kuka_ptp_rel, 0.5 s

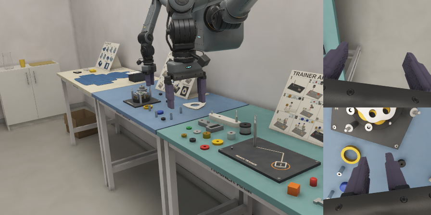R joints -14 117 -41 128 -30 -7 -15, 220 -486 136, 0 0 -100, -73 -68 0, 30. L joints 1 113 -14 100 -74 20 17, 349 600 322, 0 0 -100, 99 13 0, 94. Torso joints 549. Base. Camera 652 1496 601, -23 -93 -30, -96 26 -7

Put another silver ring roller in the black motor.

R: PTP_REL {A1 -3.36, A2 -7.59, A3 -9.50, A4 8.64, A5 7.49, A6 -18.63, A7 -4.35}
